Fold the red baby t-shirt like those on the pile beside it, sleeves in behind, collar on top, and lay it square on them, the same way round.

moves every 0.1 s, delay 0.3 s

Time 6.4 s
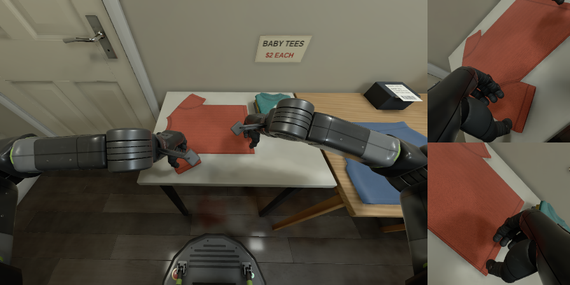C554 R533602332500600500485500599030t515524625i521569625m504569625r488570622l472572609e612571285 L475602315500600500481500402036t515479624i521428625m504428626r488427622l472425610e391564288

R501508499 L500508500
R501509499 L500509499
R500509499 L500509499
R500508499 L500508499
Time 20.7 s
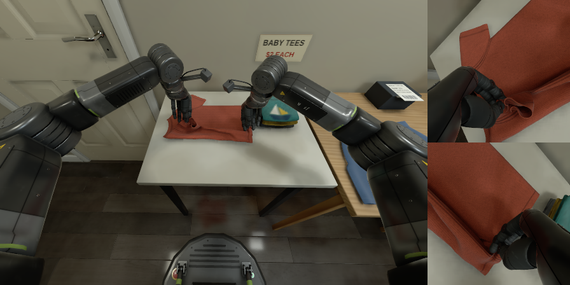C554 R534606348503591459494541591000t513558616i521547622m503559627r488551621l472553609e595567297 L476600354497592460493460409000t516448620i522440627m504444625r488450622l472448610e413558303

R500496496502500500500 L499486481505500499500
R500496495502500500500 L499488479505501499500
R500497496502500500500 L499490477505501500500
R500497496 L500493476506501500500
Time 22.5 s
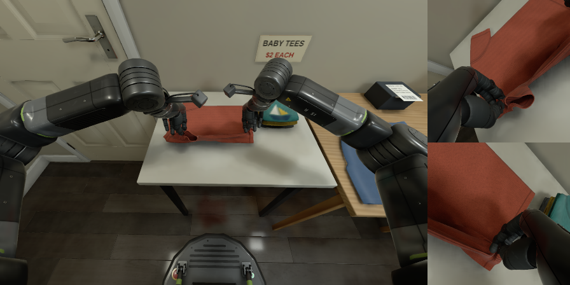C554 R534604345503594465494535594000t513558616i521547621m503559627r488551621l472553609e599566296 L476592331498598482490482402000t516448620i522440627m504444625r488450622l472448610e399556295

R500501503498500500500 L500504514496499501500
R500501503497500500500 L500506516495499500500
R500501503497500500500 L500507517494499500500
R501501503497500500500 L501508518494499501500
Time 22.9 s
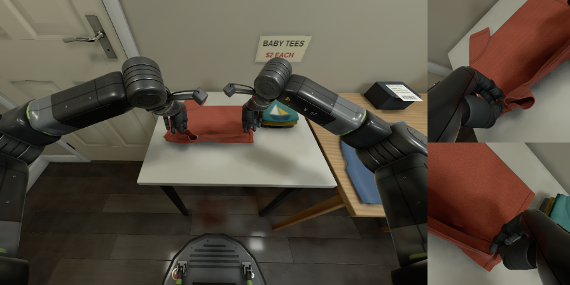C554 R534604345503594465494535593000t513558616i521547622m503559627r488551621l472553609e599566296 L476593334498598479491479403000t516448620i522440627m504444625r488450622l472448610e400556296

R501501503498500500500 L501508519494499501500
R500501503498500500500 L500509519493499500500
R500502503497500500500 L500509518494499500500
R500502503497500500500 L500509517494499500500
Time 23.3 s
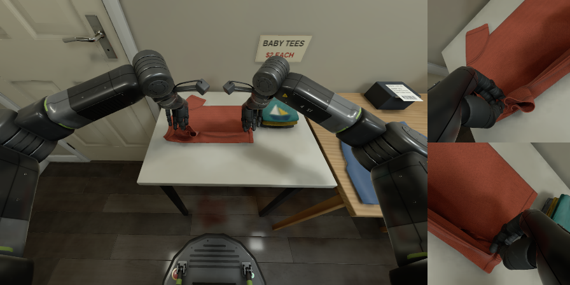C554 R534605347503592461494540592000t513558616i521547622m503559627r488551621l472553609e597566297 L476596341498596471492471405000t516448620i522440627m504444625r488450622l472448610e404558299

R500501503497500499500 L500510516494500501500
R500501503 L500510515495500501500
R500501502498500500500 L500509512496500500500
R500501502 L500507509497500500500
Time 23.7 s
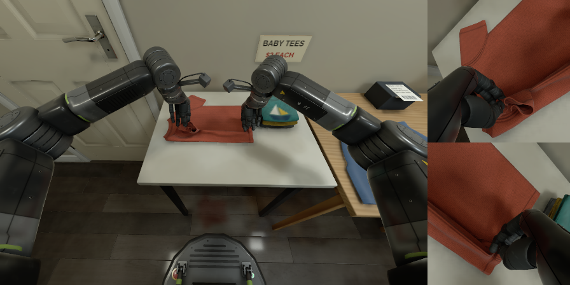C554 R534606348503590457494543590000t513558616i521547622m503559627r488551621l472553609e595566298 L476600349498592461493461408000t516448620i522440627m504444625r488450622l472448610e410559302

R500500501499500500500 L500506507498500500500
R500499500 L500503504499500500500
hold
hold
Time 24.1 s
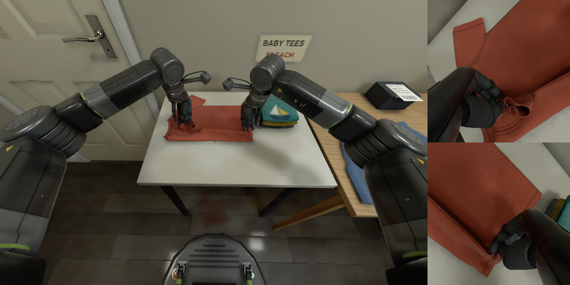C554 R534607350503589454494546588000t513558616i521547622m503559627r488551621l472553609e593566299 L476605354497589454494454411000t516448620i522440627m504444625r488450622l472448610e415560304

hold
hold
R500499499502500500500 L500498499502500500500
R500498499504500500500t505510494i499493497m502488494r500501500l500501500 L500498499504500500500t503482490i498523491m501509496r500499500l500498500e496497499
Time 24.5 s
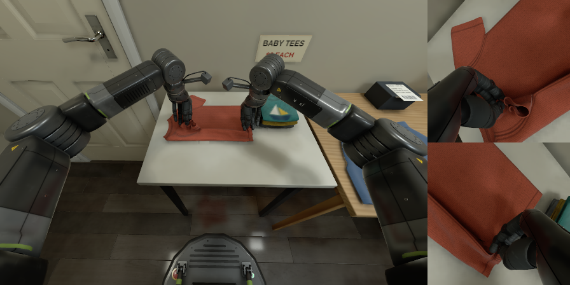C554 R534607350503588453494547588000t513558616i521547622m503559627r488551621l472553609e593566299 L476606356497588453494453412000t516448620i522440627m504444625r488450622l472448610e417560304

R500498499505500501500t503493503i500503501m501494497r499505500l500505500 L500498499505500500500t501500499i499511495m500503498r499494500l500495500
R501498499505500501500t502480507i500509503m501498498r500507500l499506500 L500498500505500500500t499513504i498504498m500499499r500493500l500493500
R501498500504500500500t502473508i499514503m500502498r500509500l500508500 L500498500505500499500t498520505i496497499m500495500r500492500l500492500
R500498500504500500500t502472509i500511503m501499498r500504500l501504500 L500499501505500500500t499519505i497500499m500497500r500496500
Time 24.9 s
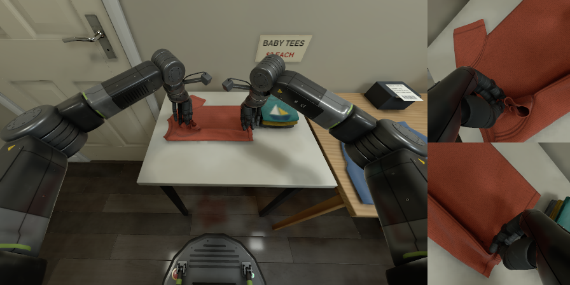C554 R534607350503590457494543590000t514558616i522547622m503559627r488551621l472553609e593566298 L476606356497590457494457410000t517449620i525441627m504443626r488449622l472448610e416560304

R499498500505500500500t504466508i500515503m501504498r500507500l501507500 L500499501504500500500t500517502i498494499m500493500r500493500l500493500
R500498500505500500500t502487503i500505501m500502500r500503500l501504500e503505497 L500498501505500499500t500504500i499498500m500498500r500497500l500496500
R500498501505500501500t500496499i499506500m500506500r500507500l500507500 L500498502505500499500t500504500i500494501m500494500r500493500l500493500
R500499501505500501500t499504499i500502500m500502501r500503500l500503500 L500498502505500500500t501500500i501497501m500498500r500496500l500496500
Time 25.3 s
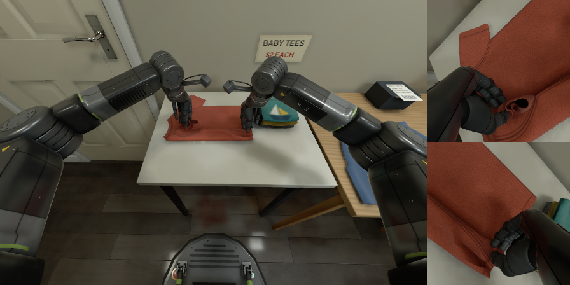C554 R534606350503593463494537593010t515534624i522559625m504560625r488559621l472561609e596566297 L476605357497593463493463407012t515467625i521441625m504440625r488441622l472439610e413560303

R500499502505500500500t499500499i500506500m500506500r500506500l500506500 L500499502505500500500t500504500i501494500m500495500r500494500l500494500
R500499502505500500500t499500500i500503500m500503500r500503500l500503500 L500499503505500500500t500501500i500498500m500499500r500498500l500498500
R500498502505500500500t500497500i500504500m500504500r500504500l500504500 L499499503505500500500t500504500i500496500m500496500r500496500l500496500
R500498502505500501500t500498500 L500499504505500499500t500502500i500498500m500498500r500498500l500498500
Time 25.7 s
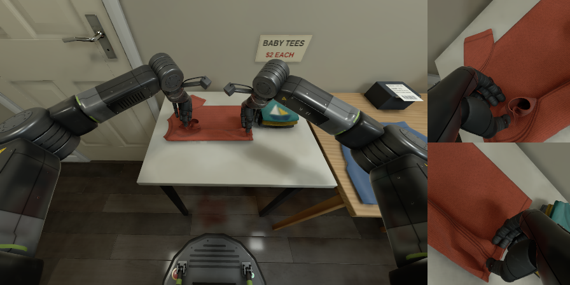C554 R534606352502595470493530595023t515527624i521565625m504565625r488566621l472567609e597568296 L476605358498595470493470405022t515472625i521435626m504435625r488434622l472432610e412560302

R500498504505500501500 L500499506505500499500t500503500i500497500m500497500r500497500l501497500
R501499506505500500500 L500499507505500500500
R500499507505500500500 L499500508505500500500
R500499507506500500500 L499500510505500500500t500501500i500499500m500499500r500499500
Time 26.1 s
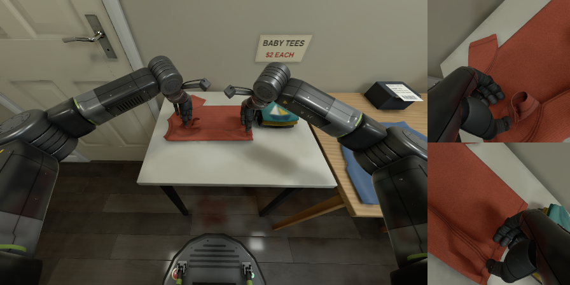C554 R534606353501597477493523597029t515525624i521569625m504569625r488570621l472572609e598568295 L476605361499597477493477403029t515475625i521431625m504431625r488430622l472429610e411561302

R500498508506500501500 L499500511506500500500
R501498509506500501500 L500500512506500499500t500501500i500499500m500499500l500499500
R500498510505500500500 L500500512505500499500
R500499510505500500500 L499499512505500500500
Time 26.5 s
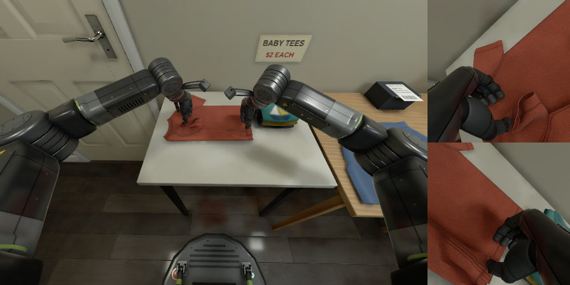C554 R534606357501599485493515599030t515524624i521569625m504569625r488570621l472572609e599569295 L476606365499599484493484402032t515476624i521430626m504430625r487429622l473427610e410561301

R500497511505500501500 L499497513505500500500
R501495511504500500500 L499495513505499500500
R500491511504500500500 L500491514504500499500
R500488511504500500500 L500488515504500499500e506493504
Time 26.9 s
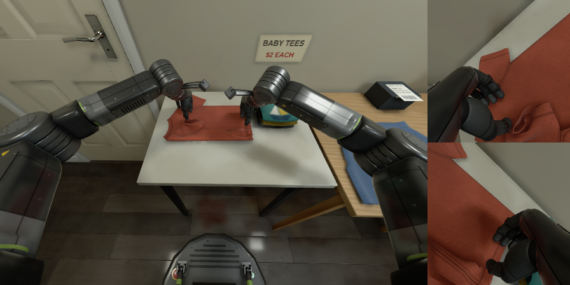C554 R534606362501600492493508599030t515524624i521569625m504569625r488570621l472572609e599569295 L476606371499600492493492401033t515477624i521429626m504429625r487429622l473426610e411562302

R500485513504500501500 L500485515504500500500
R500484512503500501500 L500485515503500500500
R500490507502500500500 L500489509502500500500
R500496502
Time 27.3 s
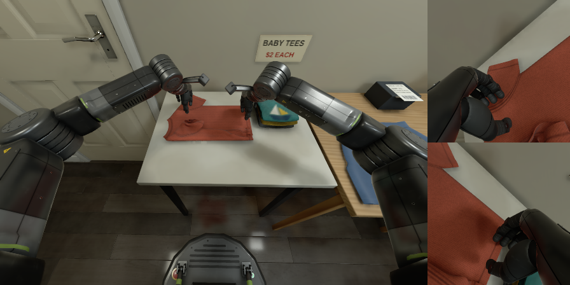C554 R534602367500600497493503600030t515524624i521569625m504569625r488570621l472572609e598568296 L476602378500600497493497400033t515477624i521429626m504429625r487429622l473426610e413561303

L500498499
hold
L500499498
L500499493499500500500
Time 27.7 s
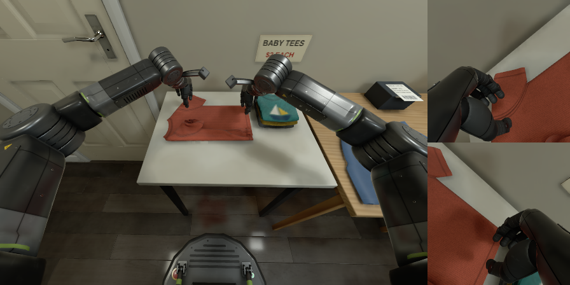C554 R534599370500600500493500600030t515524624i521569625m504569625r488570621l472572609e597566297 L476599381500600500493500400033t515477624i521429626m504429625r487429622l473426610e415559304

R499499500 L501499488498500500500
L501499483496500500500
R499499501 L501499480495500500500
R499499501 L501499477495500500500
R499499501 L502500475494500501500
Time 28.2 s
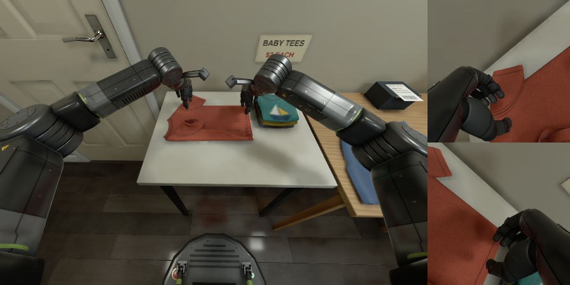C554 R534599371500600500493500600030t515524624i521569625m504569625r488570621l472572609e597566297 L476599378500600498493498400033t515477624i521429626m504429625r487429622l473426610e414559303

R499499501500501500500 L502500473493500501500
R499499501 L502499473493500500500i500501500r500501500l500501500e495497498
R498499501 L501500472493500500500
R499499501 L501501472494500501500
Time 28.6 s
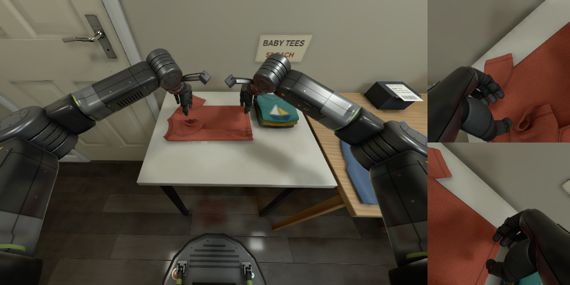C554 R534599372500600500493500600030t515524624i521569625m504569625r488570621l472572609e596566297 L477600368499599489493489401033t515477624i521429626m504429625r487429622l473426610e411559302

R499499502 L501503471494500501500
R499499502 L501506472494500500500
R498499502 L500508478495500500500
L500510486497500500500
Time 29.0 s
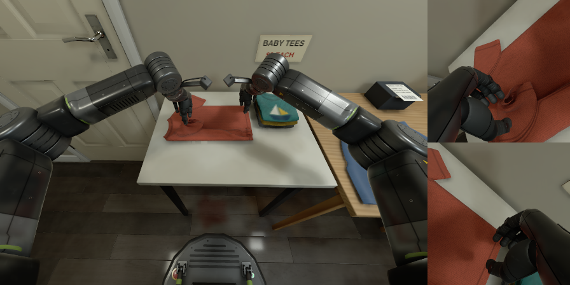C554 R533600372500600500494500600030t515524624i521569625m504569625r488570621l472572609e595566298 L477600356499598481493481402033t515477624i521430626m504429625r488429622l473427610e409559301

R499499502 L500511494498500500500
R499500502 L500512499
R499500502 L500508505
R499500502 L500502510
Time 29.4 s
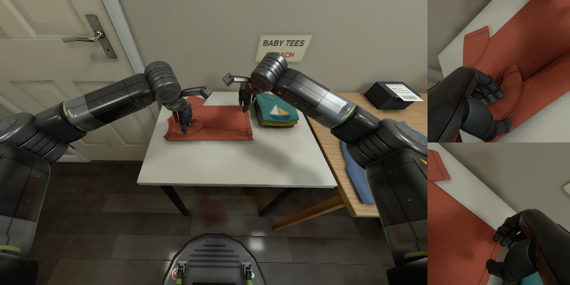C554 R533600374500600500494500600030t515524624i521569625m504569625r488570621l472572609e594566298 L477604348499597475493475403033t515477624i521430626m504429625r488429622l473427610e406561299

R499499502500501500500 L500499512
R499499502 L501498512
R500500502 L501498512e507496504
R500500502 L500499512e506496504
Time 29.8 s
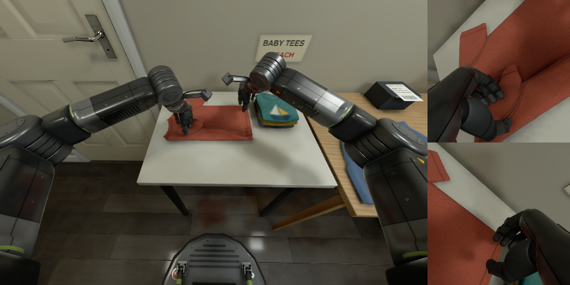C554 R532600375500600500494500600030t515524624i521569625m504569625r488570621l472572609e593566299 L477607351499597474493474404033t515477624i521430626m504429625r488429622l473427610e407563299

R499500502 L500499511
R499500502t500501500i500499500r500499500l500499500 L500500511
R500499502 L500498512
R500499502 L500499512
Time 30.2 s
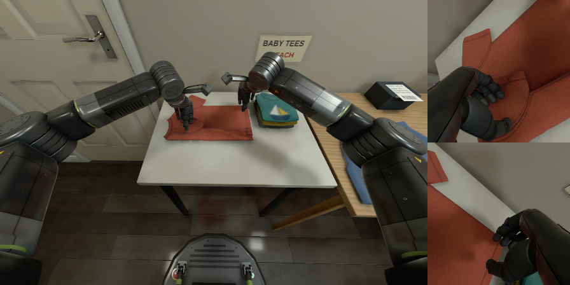C554 R532601376500600499495501600030t515524624i521569625m504569625r488570621l472572609e592566299 L477607356499597474493474404033t515477624i521430626m504429625r488429622l473427610e410561301

R499500502 L500499511
R499500502 L500499511
R500500502 L500499511
R500500502 L500499511
